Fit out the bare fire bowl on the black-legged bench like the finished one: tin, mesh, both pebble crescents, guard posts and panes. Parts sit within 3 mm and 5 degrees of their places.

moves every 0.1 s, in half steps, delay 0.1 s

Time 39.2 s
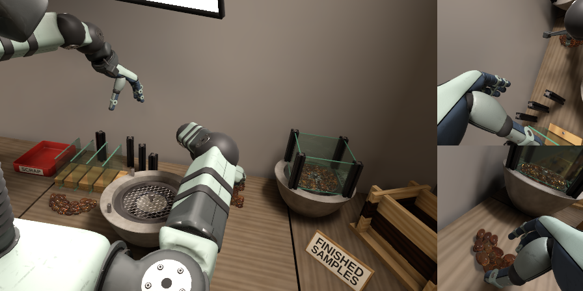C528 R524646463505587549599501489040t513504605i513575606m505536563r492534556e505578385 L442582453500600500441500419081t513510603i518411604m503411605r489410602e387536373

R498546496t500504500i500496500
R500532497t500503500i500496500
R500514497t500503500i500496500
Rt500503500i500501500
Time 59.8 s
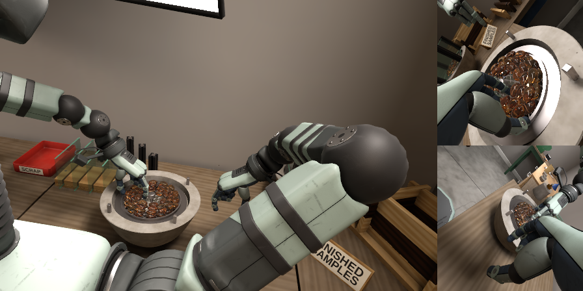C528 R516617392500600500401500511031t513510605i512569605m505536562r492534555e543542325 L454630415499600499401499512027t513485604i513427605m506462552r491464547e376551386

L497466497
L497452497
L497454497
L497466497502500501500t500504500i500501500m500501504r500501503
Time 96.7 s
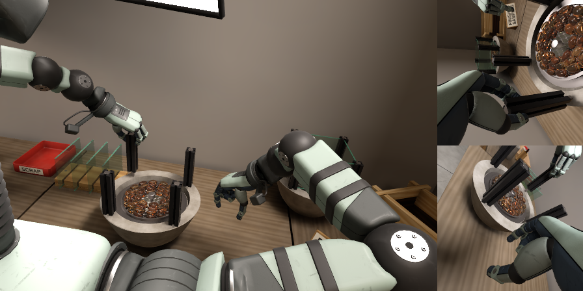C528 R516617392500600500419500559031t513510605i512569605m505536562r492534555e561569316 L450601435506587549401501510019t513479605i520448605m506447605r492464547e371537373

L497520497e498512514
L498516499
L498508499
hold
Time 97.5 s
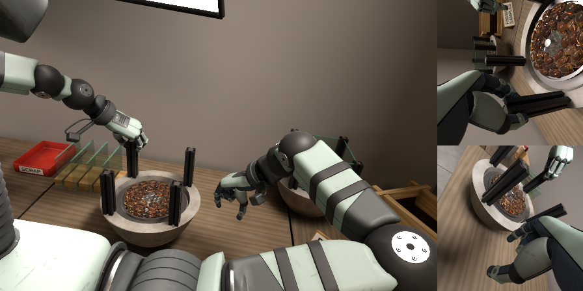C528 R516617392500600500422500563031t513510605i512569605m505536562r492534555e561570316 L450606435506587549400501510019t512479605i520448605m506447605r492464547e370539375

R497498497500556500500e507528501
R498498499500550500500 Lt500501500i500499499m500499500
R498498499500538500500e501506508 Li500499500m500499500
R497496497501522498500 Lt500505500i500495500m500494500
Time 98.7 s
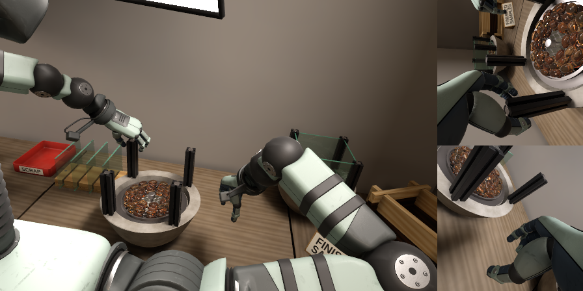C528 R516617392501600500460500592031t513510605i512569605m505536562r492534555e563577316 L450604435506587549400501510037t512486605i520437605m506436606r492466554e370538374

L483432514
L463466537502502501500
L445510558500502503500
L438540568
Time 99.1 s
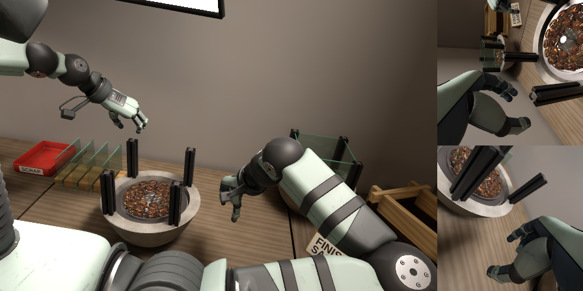C528 R516617392501600500460500592031t513510605i512569605m505536562r492534555e563577316 L446593439506587550401501510036t512485605i520437605m506436606r492466555e369536371

R497500500 L438550568
L442558564
L449566553502500501500
L462576538
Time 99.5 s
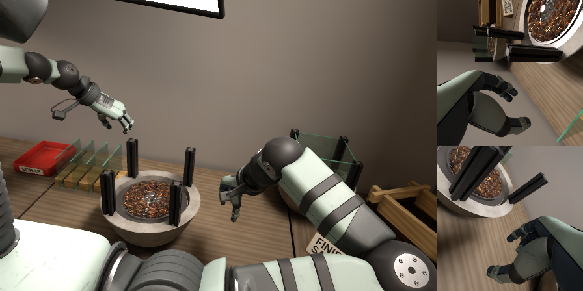C528 R516617392501600500460500592031t513510605i512569605m505536562r492534555e563577316 L434604454505587549401500511036t512485605i520437605m506436606r492466555e367544378

L476582524
L488568511e496538526
L496544502e496528517
L498520496
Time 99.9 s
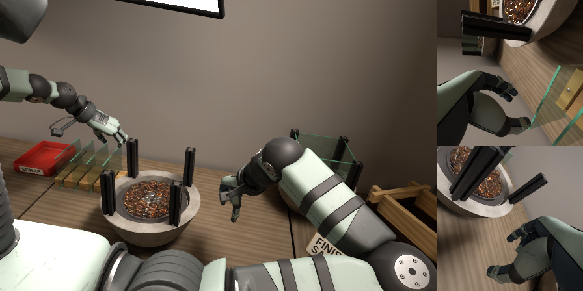C528 R516617392501600500460500592031t513510605i512569605m505536562r492534555e563577316 L428620460504587549401499511036t512485605i520437605m506436606r492466555e366552385

hold
hold
hold
L497514500t500498500i500502500m499503500
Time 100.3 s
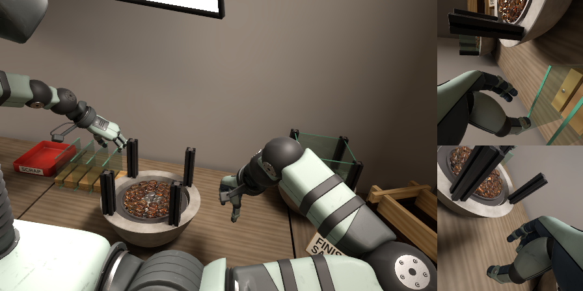C528 R516617392501600500460500592031t513510605i512569605m505536562r492534555e563577316 L428623460504587549401499511036t512485605i520437605m506436606r492466555e365554385

L494530500498500499500t500494500i500505500m499506500
L496538499i500505500
L497538497t500495500i500505500m500506500
L500534497t500495500i500505500m500506500
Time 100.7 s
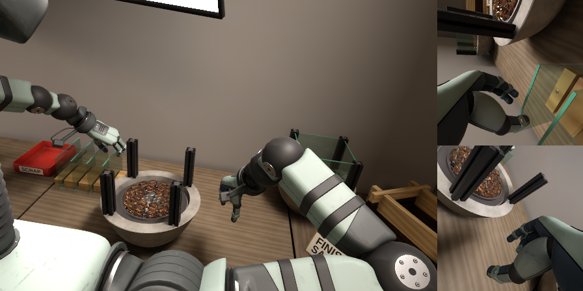C528 R516617392501600500460500592031t513510605i512569605m505536562r492534555e563577316 L428628460505587549401499511027t512481605i520441605m505441606r492466555e365556387

L498526499t500495500i500505500m500506500
L498514499t500495500i500506500m500506500
Lt500495500i500506500m500506500
Lt500495500i500506500m500506500
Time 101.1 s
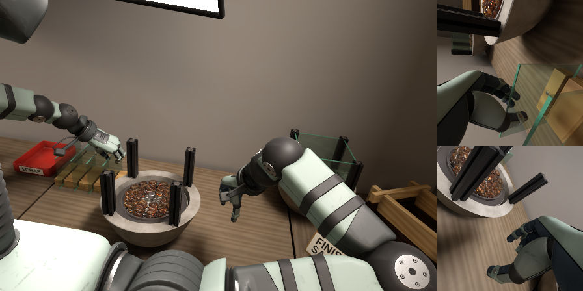C528 R516617392501600500460500592031t513510605i512569605m505536562r492534555e563577316 L428634460505587549401499510016t513475605i520447606m505448606r492466555e365559389

Lt500495500i500506500m500506500
Lt500495500i500506500m500506500
Lt500494500i500506500m500505500
Lt500497499m500502499
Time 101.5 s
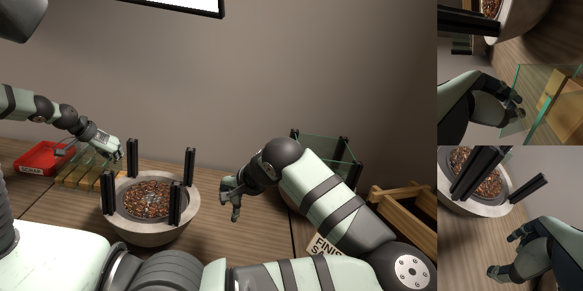C528 R516617392501600500460500592031t513510605i512569605m505536562r492534555e563577316 L428634460505587549401499511003t513470605i520454606m505455606r492466555e365559389

Lt501491497i499504498m500505497r500500499
Lt502483493i498507496m499508495r500500497
Lt503478490i497509495m499510494
Lm499510494
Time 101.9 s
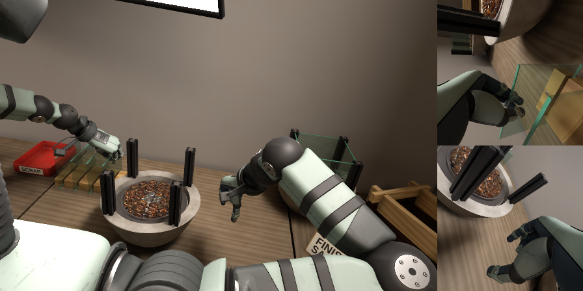C528 R516617392501600500460500592031t513510605i512569605m505536562r492534555e563577316 L428634460505587549401499511000t513469605i520456606m505456606r492466555e365559389

Lt502479491i497510496m500511494r500500498
Lr500500498
Lr500500498
hold
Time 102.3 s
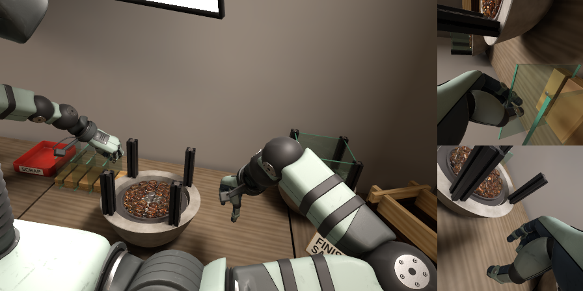C528 R516617392501600500460500592031t513510605i512569605m505536562r492534555e563577316 L428634460505587549401499511000t512468604i519456605m503456605r492466551e365559389

Lr500500498
hold
L498496499
Lr500499498
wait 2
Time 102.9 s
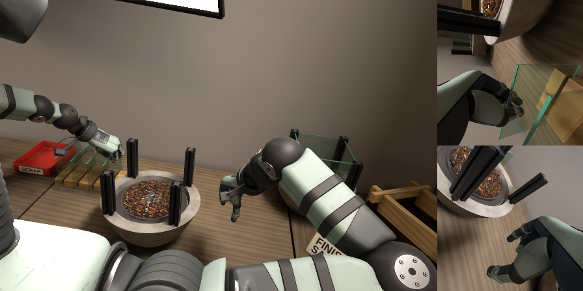C528 R516617392501600500460500592031t513510605i512569605m505536562r492534555e563577316 L428634460505587549401499511000t512468604i519456605m503456605r492465548e366559389

Lr500502501
hold
hold
Lr500502501
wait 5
L498472496
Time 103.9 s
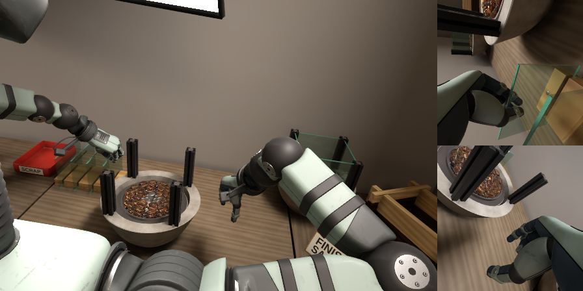C528 R516617392501600500460500592031t513510605i512569605m505536562r492534555e563577316 L428634460505587549401499511000t512468604i519456605m503456605r492469549e366559389

L498446496
L498424496
L498414496
L497408497
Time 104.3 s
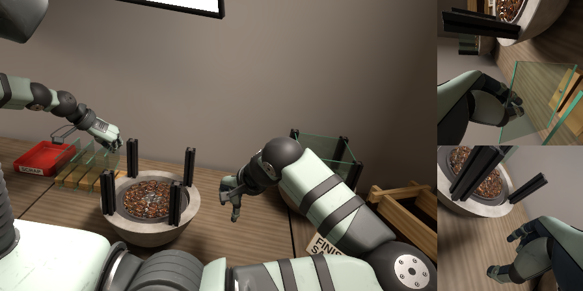C528 R516617392501600500460500592031t513510605i512569605m505536562r492534555e563577316 L428622460505587549401500511000t512467604i519456606m503457605r492469549e365555386

L497410497
L497410497
L500410497
L500410497
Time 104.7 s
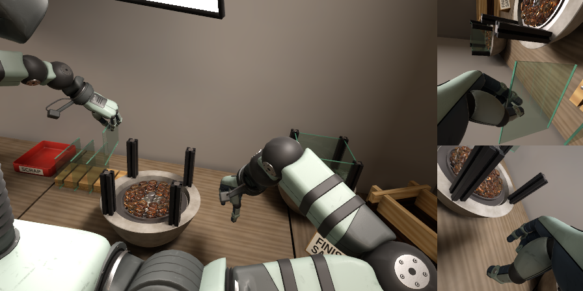C528 R516617392501600500460500592031t513510605i512569605m505536562r492534555e563577316 L428603460505587549401500511000t512467604i519456606m503457605r492469549e366547381

L501410493
L509410487
L520412477
L540422463501500498500e519478482
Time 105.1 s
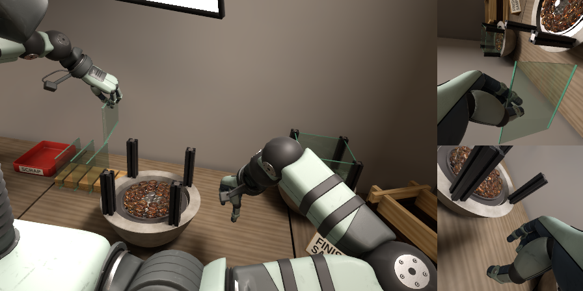C528 R516617392501600500460500592031t513510605i512569605m505536562r492534555e563577316 L429587459505587549401500511000t512467604i519456606m503457605r492469549e369541377

L557438449500500497500
L571464437
L580482429500502497500
L584496424
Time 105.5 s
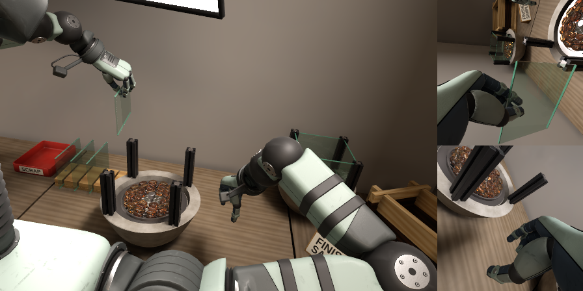C528 R516617392501600500460500592031t513510605i512569605m505536562r492534555e563577316 L440574450506587548401501511000t512467604i519456606m503457605r492469549e373536372

L587502424500502497500
L585504426
L585504426500502497500
L585502423
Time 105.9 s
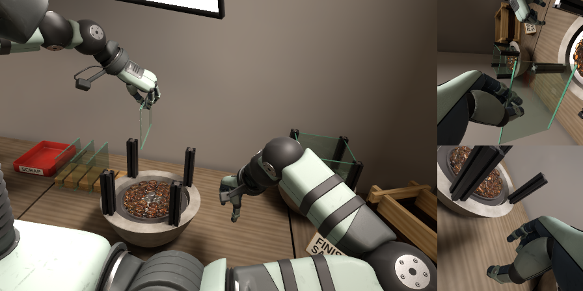C528 R516617392501600500460500592031t513510605i512569605m505536562r492534555e563577316 L459574434508587548401502512000t512467604i519456606m503457605r492469549e379532367

L584502424498500496500
L579502430500500494500e543496493
L569504438e542498494
L550502454
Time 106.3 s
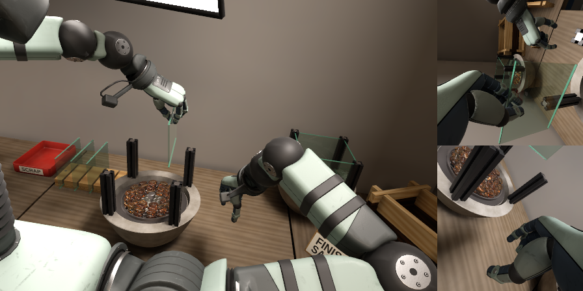C528 R516617392501600500460500592031t513510605i512569605m505536562r492534555e563577316 L480575417511587548401505513000t512467604i519456606m503457605r492469549e388529364

L532500469
L516498482
L508498488
hold
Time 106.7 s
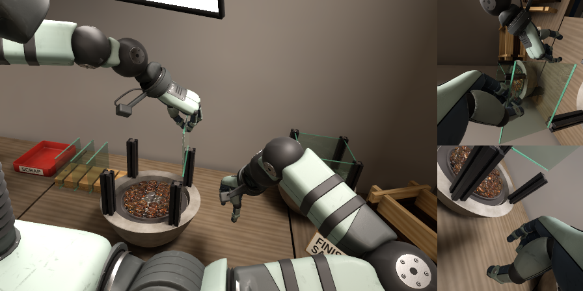C528 R516617392501600500460500592031t513510605i512569605m505536562r492534555e563577316 L487575412511587548401505513000t512467604i519456606m503457605r492469549e393529362

hold
hold
hold
hold
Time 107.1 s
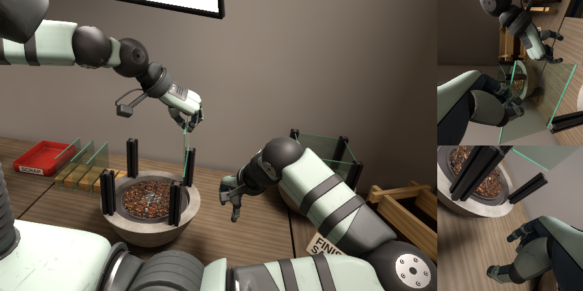C528 R516617392501600500460500592031t513510605i512569605m505536562r492534555e563577316 L487575411511587548401506513000t512467604i519456606m503457605r492469549e394529362

L495498496
hold
hold
L497498497
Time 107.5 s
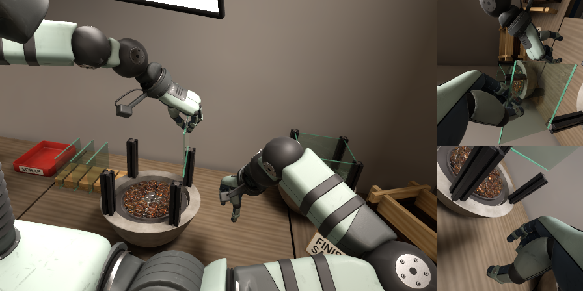C528 R516617392501600500460500592031t513510605i512569605m505536562r492534555e563577316 L487575411511587548401506513000t512467604i519456606m503457605r492469549e394529362

hold
L497498497500502500500
L497502497502510501500
L497504495502518504500
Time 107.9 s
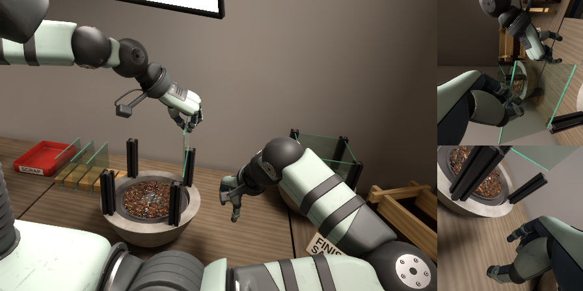C528 R516617392501600500460500592031t513510605i512569605m505536562r492534555e563577316 L487575411512587548401505514000t512467604i519456606m503457605r492469549e394529362

L497504495503516505500
L497502497503512503500
L498500496
L497498497500502500500
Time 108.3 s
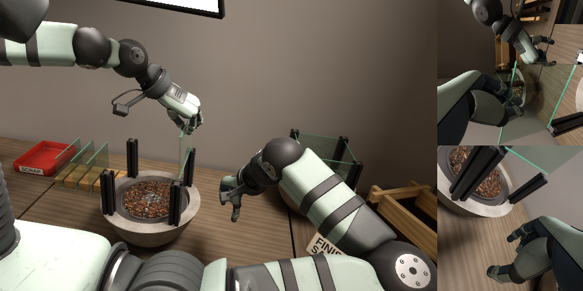C528 R516617392501600500460500592031t513510605i512569605m505536562r492534555e563577316 L487576411514587548403502525000t512467604i519456606m503457605r492469549e393529363

hold
L497498497
hold
L497500497
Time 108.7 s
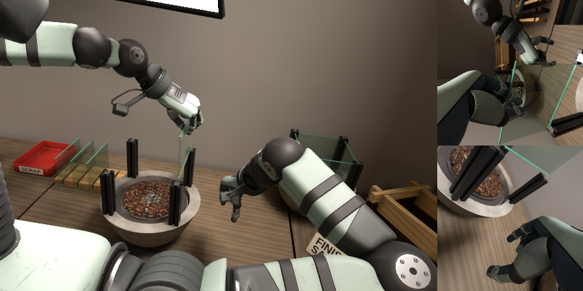C528 R516617392501600500460500592031t513510605i512569605m505536562r492534555e563577316 L487576411514587548403502525000t512467604i519456606m503457605r492469549e393530363

L497502497502498501500
L497504497
L497506495
L497506492
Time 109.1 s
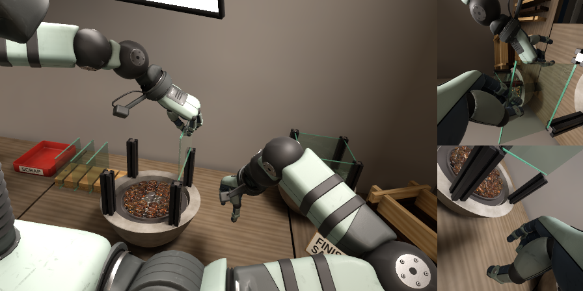C528 R516617392501600500460500592031t513510605i512569605m505536562r492534555e563577316 L487577411513586548403501524000t512467604i519456606m503457605r492469549e394529363

L495504490
L497504492
L498508496
L499510504494500500500
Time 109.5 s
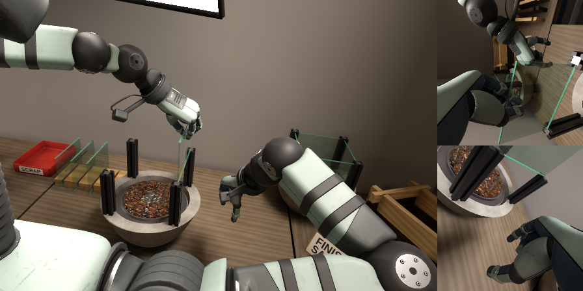C528 R516617392501600500460500592031t513510605i512569605m505536562r492534555e563577316 L487579410513586548403501524000t512467604i519456606m503457605r492469549e393529363

L498508509492500501500
L498504506494500500500
L497500500
hold
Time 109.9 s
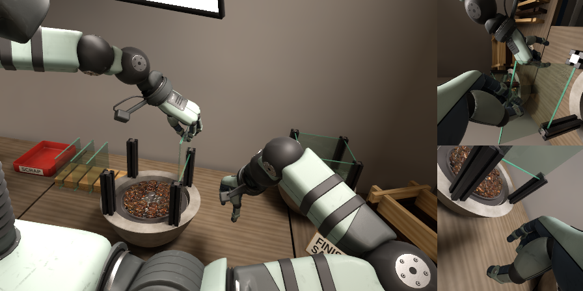C528 R516617392501600500460500592031t513510605i512569605m505536562r492534555e563577316 L487581411513588545403502524000t512467604i519456606m503457605r492469549e394531365

hold
hold
L498518499
L498540499
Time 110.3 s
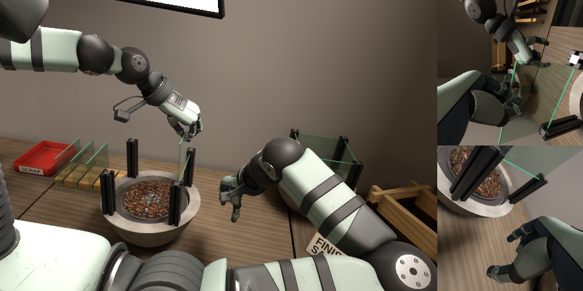C528 R516617392501600500460500592031t513510605i512569605m505536562r492534555e563577316 L487581411513588545403502524000t512467604i519456606m503457605r492469549e394531365

L498556499499500502500
L498560496
L498562496
L498560496
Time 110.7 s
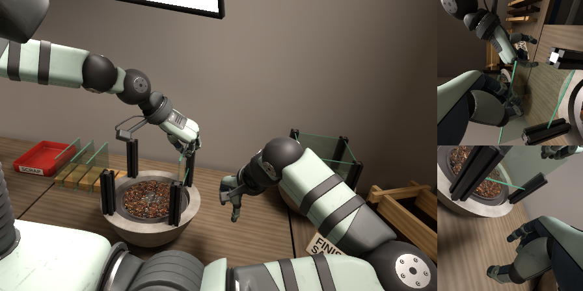C528 R516617392501600500460500592031t513510605i512569605m505536562r492534555e563577316 L488593411512589544403501524000t512467604i519456606m503457605r492469549e395533368

L498554496498502499500e506522526
L497544497e505520525
L497532500e504516517
L497522497
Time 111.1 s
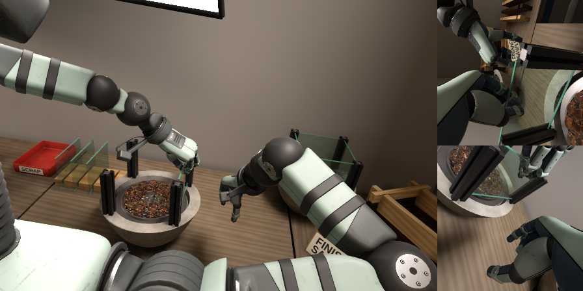C528 R516617392501600500460500592031t513510605i512569605m505536562r492534555e563577316 L488605411513589543403502525000t512467604i519456606m503457605r492469549e396536373

L498510496
hold
hold
hold
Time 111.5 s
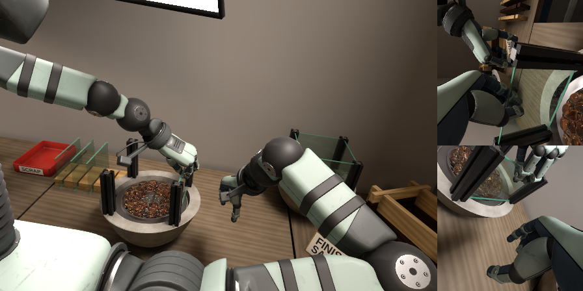C528 R516617392501600500460500592031t513510605i512569605m505536562r492534555e563577316 L488607411513589544403502525000t512468604i519456606m503457605r492469549e396538374

Lt502484494i499508497m501508496
Lt501495498i500503499m500503499
Lt500501500i500499500m500499500
hold
Li499499500m500499500
Lt500500499i500499500m500499500
Lt500502500i500497500m499497500
Lt500507500i500492500m500492500r500499502
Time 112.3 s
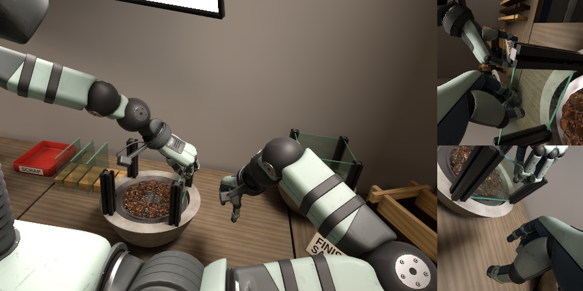C528 R516617392501600500460500592031t513510605i512569605m505536562r492534555e563577316 L488607411513589544403502525003t512470604i519454606m502455606r492469549e396538374

Lt500511500i500490500m501489500r500499504
Li501490500m502488500
Lm502492500r500499504
Lt501502500m502496500
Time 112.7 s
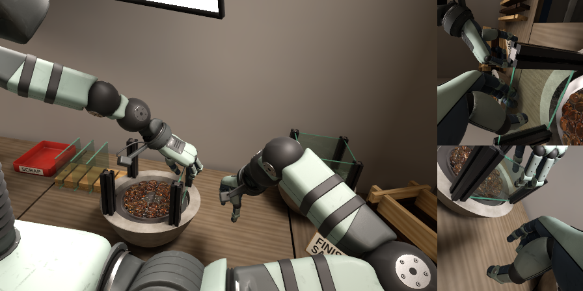C528 R516617392501600500460500592031t513510605i512569605m505536562r492534555e563577316 L488607411513589544403502525024t512480604i519443606m503444605r492468553e396538374

Lr500499502
hold
L497494497
L497474497
L496450499
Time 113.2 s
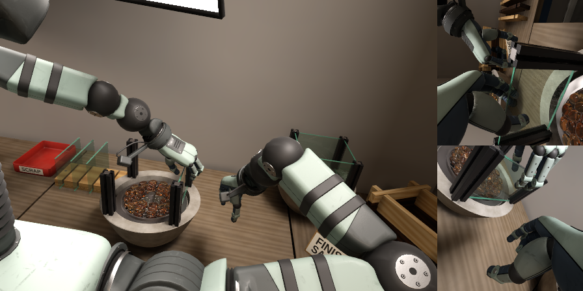C528 R516617392501600500460500592031t513510605i512569605m505536562r492534555e563577316 L488607411513589544403502525027t513481604i520441606m505441605r492467555e396538373

L490430505
L483424514499498502500
L460446540496496502500
L438480566494496500500
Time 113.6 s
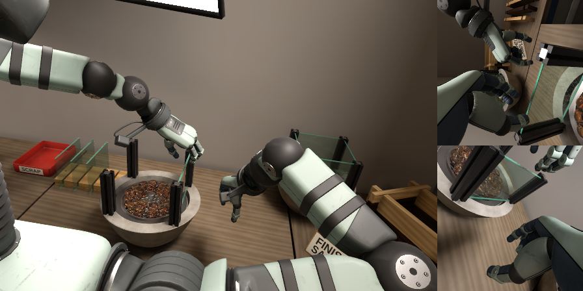C528 R516617392501600500460500592031t513510605i512569605m505536562r492534555e563577316 L486594412512589543403502524027t513481604i520441606m505441605r492467555e394534370

L425506581493496502500
L422518584493496502500
L422522578493494502500
L419520575493494502500
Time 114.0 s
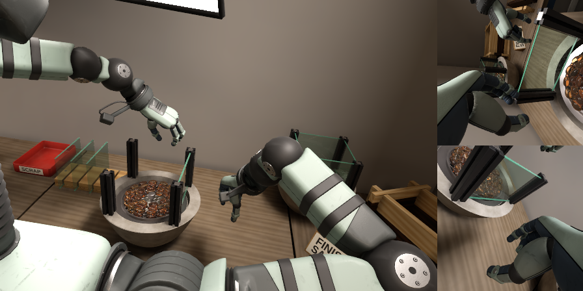C528 R516617392501600500460500592031t513510605i512569605m505536562r492534555e563577316 L472593428510591539402501521027t513481604i520441606m505441605r492467555e387537374

L416520567493496502500
L410522565493496502500
L405522561492494501500
L401522557492494501500
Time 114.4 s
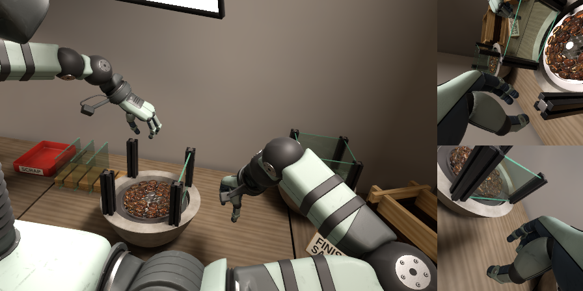C528 R516617392501600500460500592031t513510605i512569605m505536562r492534555e563577316 L457598441508593535402501518027t513481604i520441606m505441605r492467555e380543380

L400520548493494502500
L398522544493494502500
L398526542493496502500
L404536538493496502500
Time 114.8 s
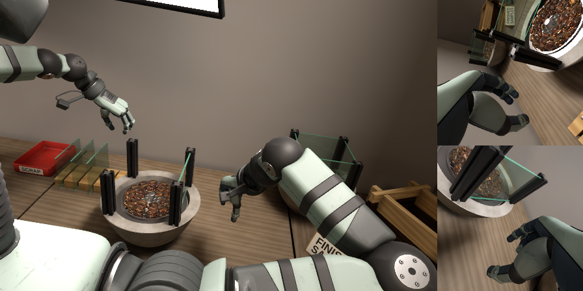C528 R516617392501600500460500592031t513510605i512569605m505536562r492534555e563577316 L433604455505596529401501513027t513481604i520441606m505441605r492467555e372548383

L423558531496496502500
L449576519497498500500
L474570509
L492550501e493528515
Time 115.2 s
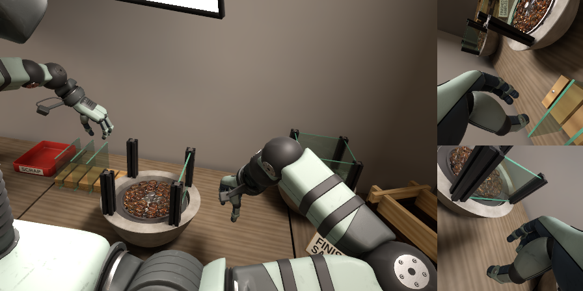C528 R516617392501600500460500592031t513510605i512569605m505536562r492534555e563577316 L417616461504597525401501511027t513481604i520441606m505441605r492467555e367556387

L500524497e496516507
Le502508504
hold
hold
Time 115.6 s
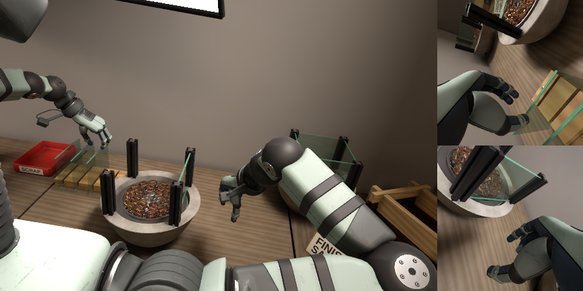C528 R516617392501600500460500592031t513510605i512569605m505536562r492534555e563577316 L416623462504597525401501511027t513481604i520441606m505441605r492467555e366559389

hold
hold
L497514497t500497500i500505500m500504500
L498530496499500502500t500495500i500507500m500505500
L497538497m500505500
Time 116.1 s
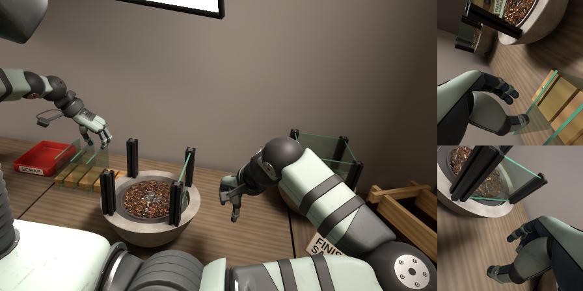C528 R516617392501600500460500592031t513510605i512569605m505536562r492534555e563577316 L416624462504597525401501511026t513480604i520442606m505442605r492467555e366559389

L498538499t500496500i500507499m500505499
L498534499t500496500i500507499m500505499
L498526496i500506500m500505500
L498514496t499496500i500505500m500504500
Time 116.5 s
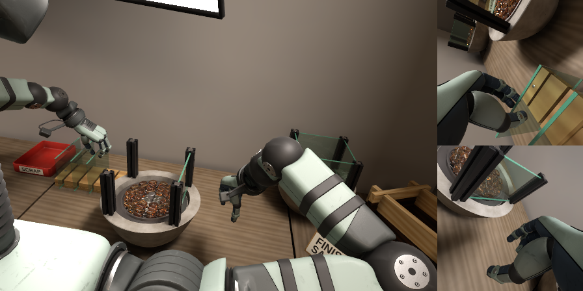C528 R516617392501600500460500592031t513510605i512569605m505536562r492534555e563577316 L416632462503597524401500511013t513475604i520451605m505448605r492467555e366563391

Lt499496500i500505500m500504500
Lt500496500m500505500
L498498499t500496500i500503500
Lt501500500i500501500m500504500
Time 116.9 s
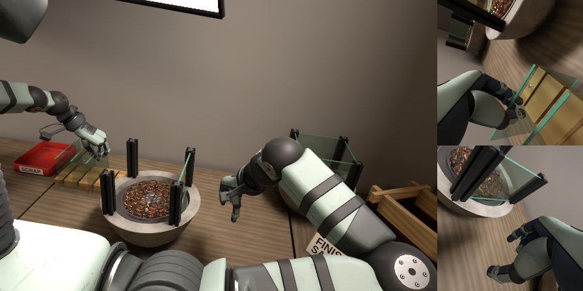C528 R516617392501600500460500592031t513510605i512569605m505536562r492534555e563577316 L416634461503597525401500511004t512471605i520456606m505454605r492467555e366563391

Lt500495498i499504498m500501499
Lt501487495i498508496m500504497r500500498
Lt502479491i497509495m500507495
Lt503478491r500500497
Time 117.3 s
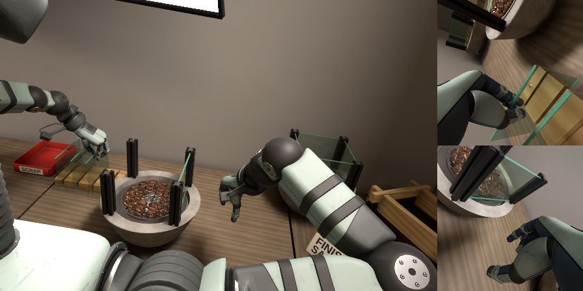C528 R516617392501600500460500592031t513510605i512569605m505536562r492534555e563577316 L416634462503597524401500511000t512471604i520459605m505457604r492467555e366564391

Lt503478491i497509496m499506497
Lr500501497
Li499507497r500502497
hold
